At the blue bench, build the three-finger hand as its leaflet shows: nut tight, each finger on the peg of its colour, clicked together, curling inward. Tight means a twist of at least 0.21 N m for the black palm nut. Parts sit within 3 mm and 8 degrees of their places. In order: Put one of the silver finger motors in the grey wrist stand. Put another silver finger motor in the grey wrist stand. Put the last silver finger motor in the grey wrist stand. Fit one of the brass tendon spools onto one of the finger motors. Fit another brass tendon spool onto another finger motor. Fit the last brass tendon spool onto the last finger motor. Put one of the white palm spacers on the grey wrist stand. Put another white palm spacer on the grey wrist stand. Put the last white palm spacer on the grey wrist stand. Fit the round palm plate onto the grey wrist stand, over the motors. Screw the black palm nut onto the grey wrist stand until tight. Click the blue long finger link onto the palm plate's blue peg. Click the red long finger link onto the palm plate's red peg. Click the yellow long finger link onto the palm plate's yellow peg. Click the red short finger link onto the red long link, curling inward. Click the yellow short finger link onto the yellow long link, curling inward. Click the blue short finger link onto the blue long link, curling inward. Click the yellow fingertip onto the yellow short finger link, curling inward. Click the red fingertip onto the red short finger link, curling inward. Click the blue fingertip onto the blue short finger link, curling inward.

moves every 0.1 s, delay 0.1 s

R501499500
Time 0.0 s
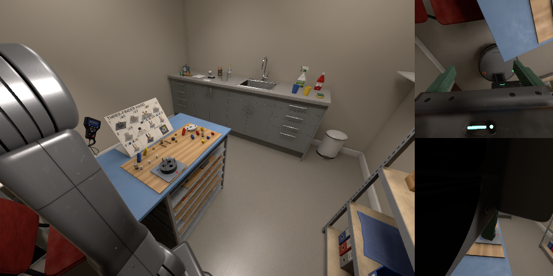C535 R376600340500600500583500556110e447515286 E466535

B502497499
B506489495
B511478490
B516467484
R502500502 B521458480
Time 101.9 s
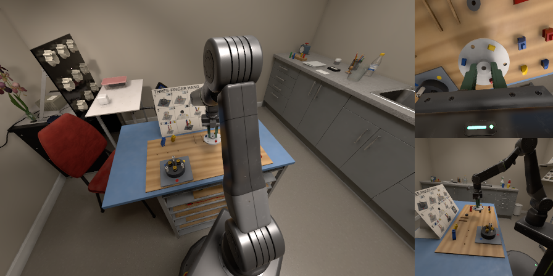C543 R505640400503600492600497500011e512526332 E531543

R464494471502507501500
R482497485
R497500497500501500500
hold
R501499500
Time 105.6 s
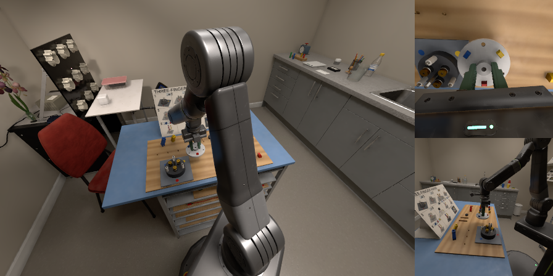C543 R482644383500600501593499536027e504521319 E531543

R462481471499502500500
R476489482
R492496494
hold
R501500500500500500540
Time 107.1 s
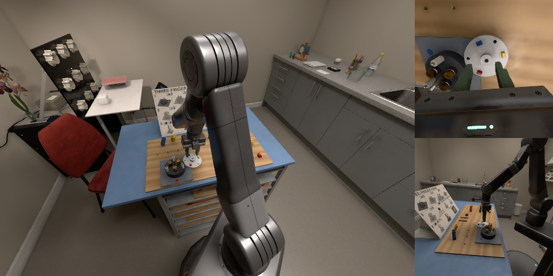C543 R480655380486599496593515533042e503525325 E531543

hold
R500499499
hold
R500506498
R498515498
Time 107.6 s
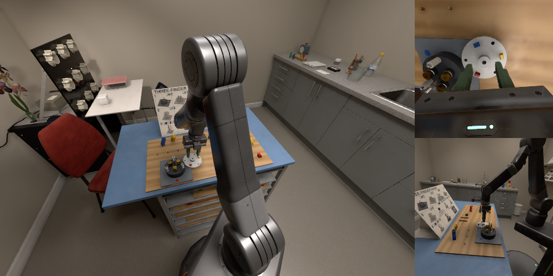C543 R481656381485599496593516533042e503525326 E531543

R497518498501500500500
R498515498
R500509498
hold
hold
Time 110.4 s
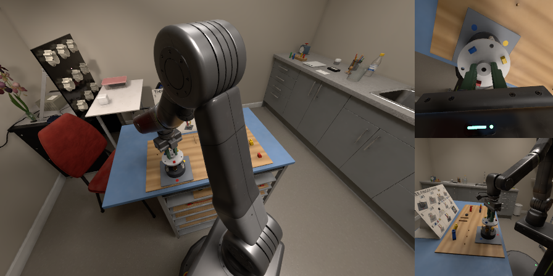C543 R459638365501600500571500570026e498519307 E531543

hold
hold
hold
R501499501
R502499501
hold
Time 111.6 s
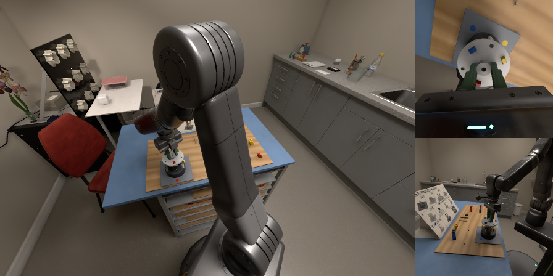C543 R459639366501600500574499567026e498519308 E531543

R501505499500506500500
R501505499
R501505499
R501505500
R501504500
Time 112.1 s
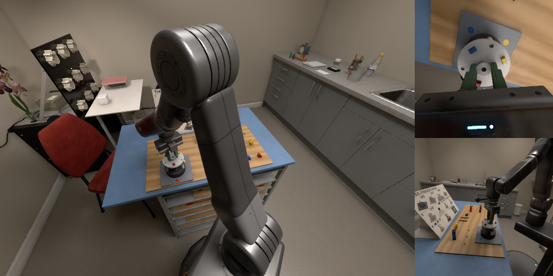C543 R459643365500600500579500562026e496520309 E531543

R501504500
R501504499
R501505499
R501505500
R501505500
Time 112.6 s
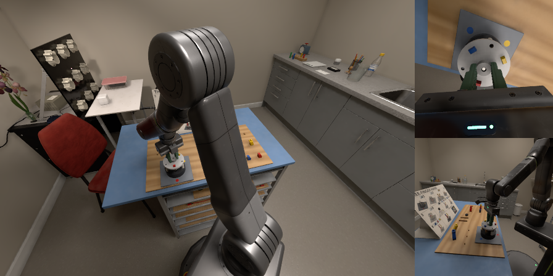C543 R459646365500600500579500562026e495521311 E531543

R501504500
R501504499
R501505499
R501505500
R501503500
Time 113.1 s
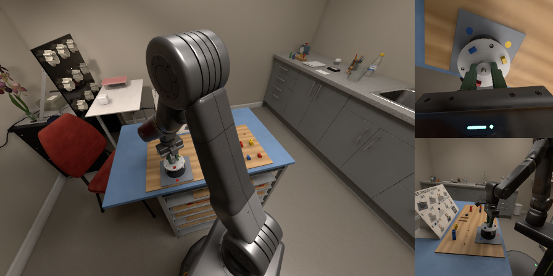C543 R459649365500600500579500562026e493522312 E531543

hold
hold
hold
R501500499500500500510
hold
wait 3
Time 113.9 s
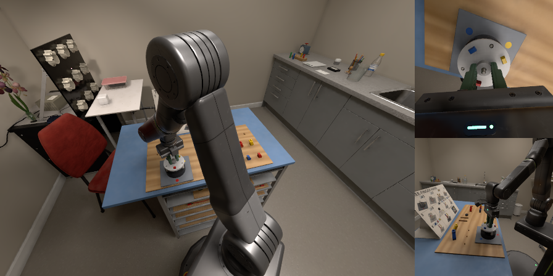C543 R459649365500600500579500562035e493522312 E531543

hold
R501497500
R501485500
R503474503500499500514
R512475515500494500500
R521484529500489500500
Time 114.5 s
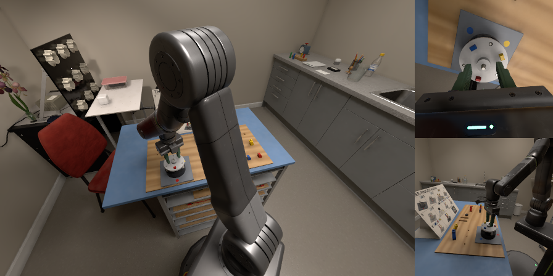C543 R459643366500600500578500562050e496520310 E531543

R528497538500485500500
R530508541500482500500
R531513541500479500500
R531514541500477500500
R531514541501476500500
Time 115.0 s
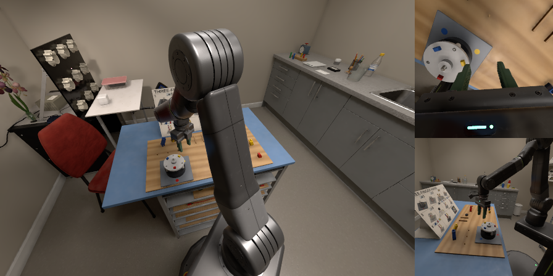C543 R473643385500600500557500582050e500523320 E531543

R530513541501475500500
R530513540501475499500
R530513540500475499500
R530513540500475500500
R530513540501476500500
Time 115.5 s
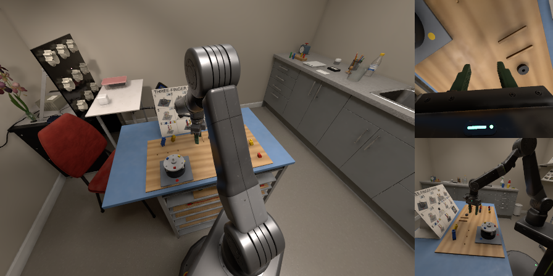C543 R489650407500600500514500599050e503532338 E531543

R529513538501479500500
R526511534501481500500
R520508527501483500500
R514505518501486500500
R507502508500492500500
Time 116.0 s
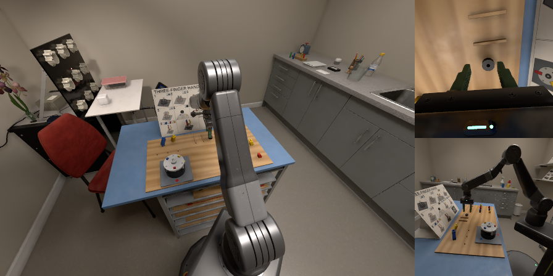C543 R503657427500600500476500597050e508543352 E531543

R503500502500497500500
hold
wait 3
R500499498
R499498497
hold
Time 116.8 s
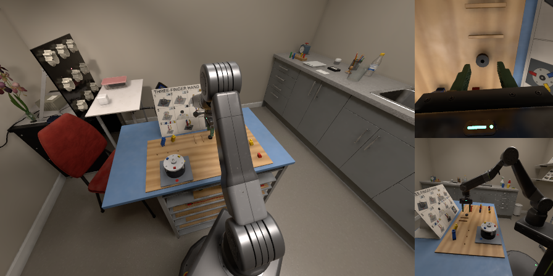C543 R505657429500600500469500595050e509544354 E531543

hold
hold
R501510498500513500500
R501520497500524500500
R501524497500519500500
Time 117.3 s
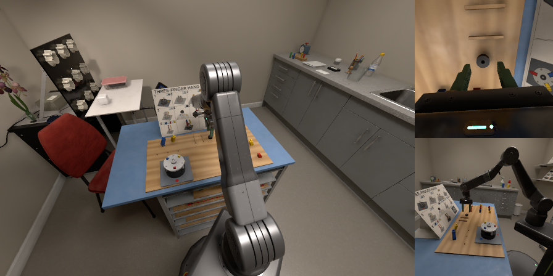C543 R504659429500600500476500597050e509545354 E531543

R501520498500508500460
R501511499500502500460
R500503499501501500460
R500499499501500500460
R500498498500500500490
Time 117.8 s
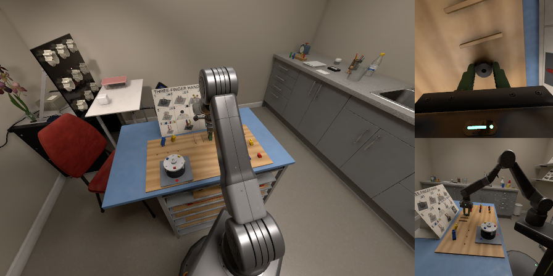C543 R505667428500600500494500600028e508549357 E531543

R500499499500500500490
R500499499500500500490
hold
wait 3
R498486495500496500500
R494473490500492500500
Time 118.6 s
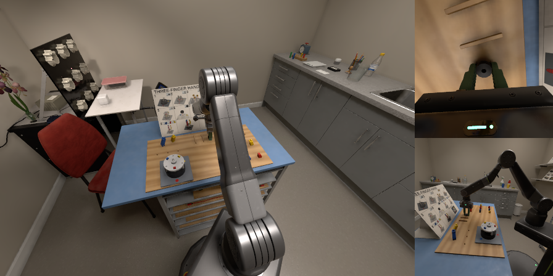C543 R504667428500600500493500600028e508549357 E531543

R486469478500485500500
R478474467500478500500
R472478461500472500500
R471482459500469500500
R471484458500466500500
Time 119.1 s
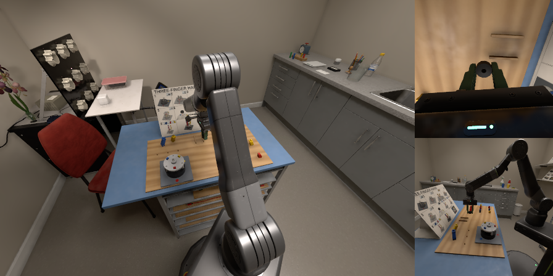C543 R494653414500600500456500590028e505537345 E531543

R471484458499464500500
R470484459499463500500
R471485459499463500500
R471484459500463500490
R471484458500464501490
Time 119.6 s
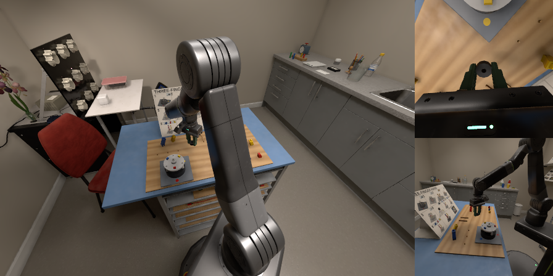C543 R478645392501600500410501543027e501527327 E531543

R471484458499465501490
R472485459499467500500
R473488462499471500500
R476493465499475500500
R483501475500482500500
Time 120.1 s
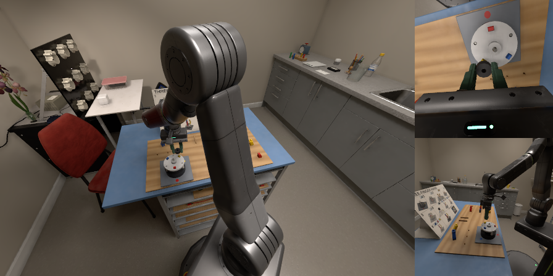C543 R463638371501600500401501483027e499520311 E531543

R490508486500489501500
R496506495500495501500
R500502498
hold
hold
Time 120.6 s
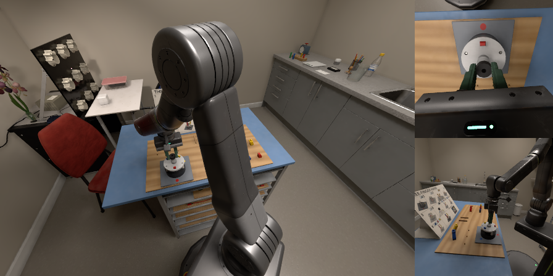C543 R459640365500600501405500469027e497519308 E531543

hold
hold
R501500500
R502500501
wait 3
R501501500
R501503500
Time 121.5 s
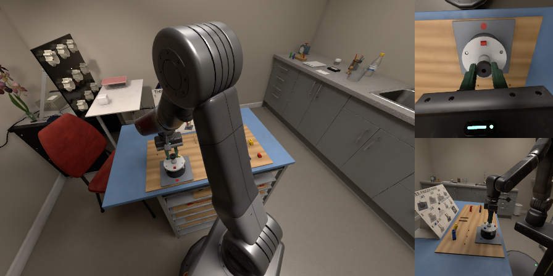C543 R459640365500600501405500469027e497519308 E531543

R501504500
R500504500
R501504500
R501504500
R501504499
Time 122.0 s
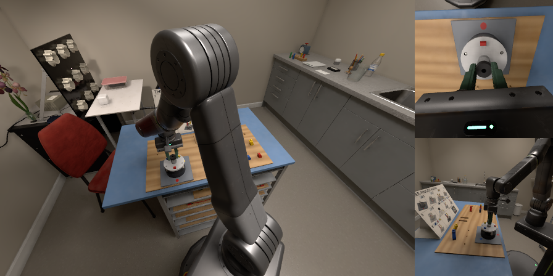C543 R459643366500600500405500469027e496520309 E531543

R501504499
R501506500
R501505500
R501504500
R501499500
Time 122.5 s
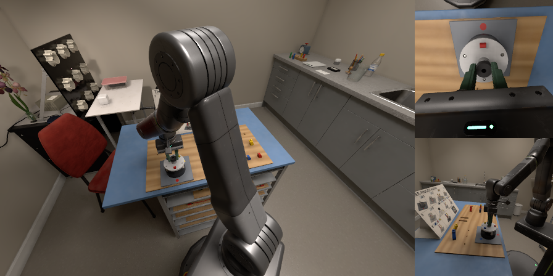C543 R459645366500600500405500469027e495521311 E531543

hold
hold
hold
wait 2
R501500500500523500500
R501500500500547500500
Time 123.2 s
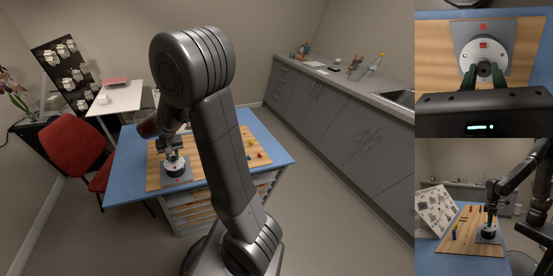C543 R459645366500600500404500473027e495521310 E531543

R501500500500556500500
R501500500500556500500
R501500500500557500500
R502500500500557500500
R502500500500557499500
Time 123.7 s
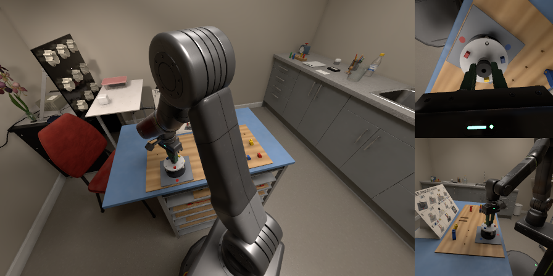C543 R459645366500600500427500569027e495521311 E531543

R502500500500557499500
R502500500501557500500
R502500500500557500500
R502500500500557499500
R502500500500557499500
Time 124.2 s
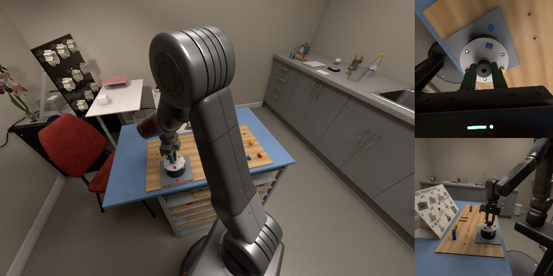C543 R459645366500600500524500597027e495521311 E531543

R502500500500557499500
R502500500501557499500
R502500500501557499500
R502500500500557499500
R502500500500557499500
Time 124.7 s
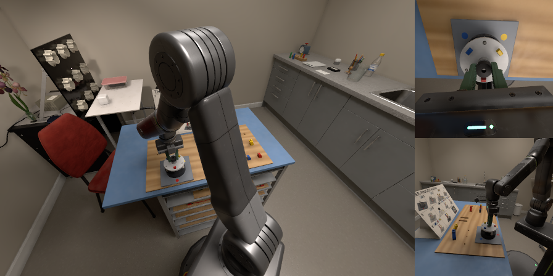C543 R459645366500600500596500526027e495521311 E531543

R501500500501557499500
R501500500500557499500
R501500500500557499500
R502500500500557499500
R501500500500557499500
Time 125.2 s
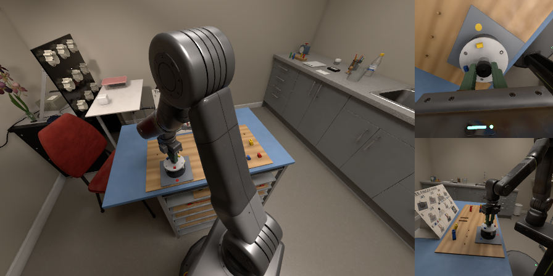C543 R459645366500600500570500429027e495521311 E531543

R501500500500557499500
R501500500500557499500
R501500500500557499500
R501500500500553499500
R501500500500533499500
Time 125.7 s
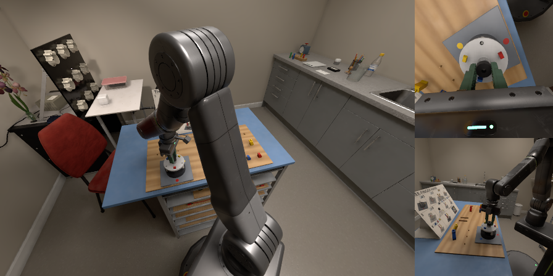C543 R459645366500600500473500404027e495521311 E531543

R501500500500512499500
hold
hold
R501500500500500500511
hold
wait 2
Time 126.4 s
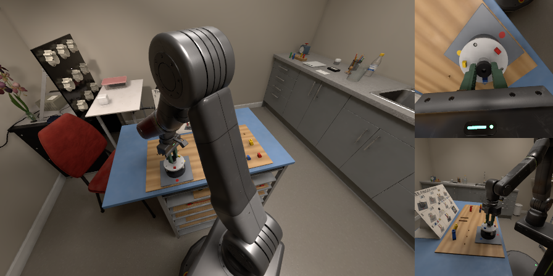C543 R459645366500600500455500411027e495521311 E531543

hold
hold
R501499500500496500500
R501499500500476500500
R501500500500453500500
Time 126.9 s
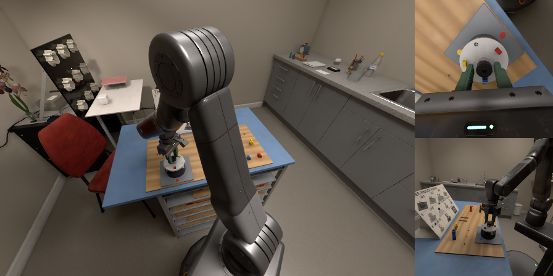C543 R459645366500600500460500408038e495521311 E531543

R501500499500442500500
R501500499500441500500
R501499499500441500500
R501499500499440500500
R501499500499440500500
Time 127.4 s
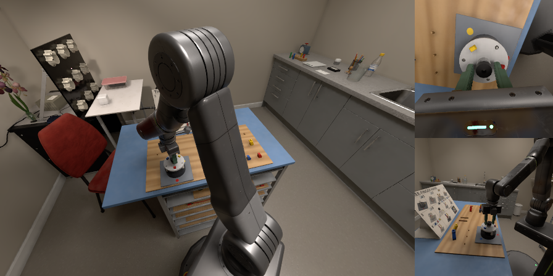C543 R459645366500600500561500421038e495521311 E531543

R501500500500441500500
R501500499500441500500
R501500499499440500500
R501499500499440500500
R501499500500440500500
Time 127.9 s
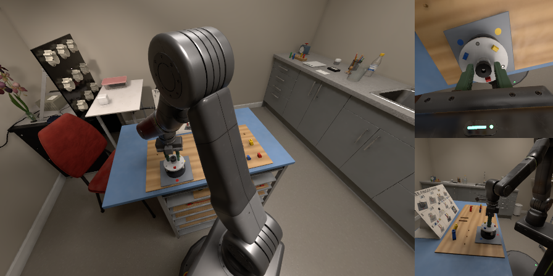C543 R459645366501600500598499519038e495521311 E531543

R501499500500440500500
R501500499499441500500
R501500500499441500500
R501500500500440500500
R500499500500440500500
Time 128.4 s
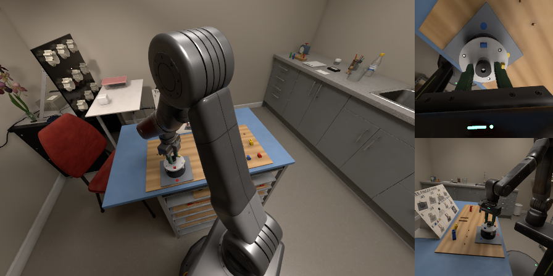C543 R459645366501600500527500596038e495521311 E531543

R500499499499440500500
R501500499499441500500
R501500500500441501500
R501499500500440501500
R501499500500440500500
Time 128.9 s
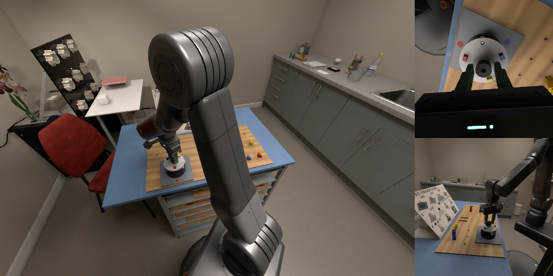C543 R459645366500600500426500567038e495521311 E531543

R501500499500440500500
R501500499499441500500
R501499500499441500500
R501499500500444500500
R501499500500465501500
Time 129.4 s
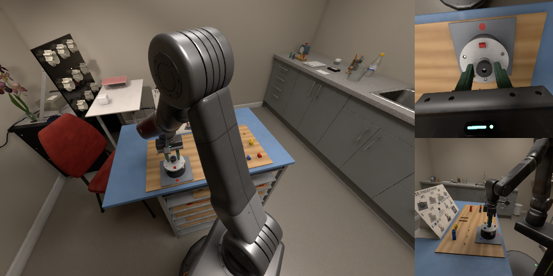C543 R459645366501600500407501464038e495521311 E531543

R501500499500487501500
R501500500500498500500
hold
R500499500500501500462
hold
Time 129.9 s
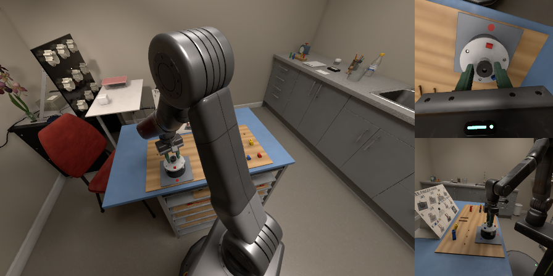C543 R459645366501600500416500445038e495521311 E531543

hold
R501500499
hold
hold
R502500499500504500500
R502500500500524500500
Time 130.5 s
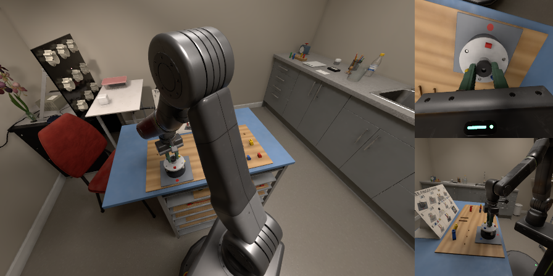C543 R459645366500600500416500446029e495521311 E531543

R502500500500547500500
R502500499501558500500
R502500499501560500500
R501500499500560500500
R501500499500560500500
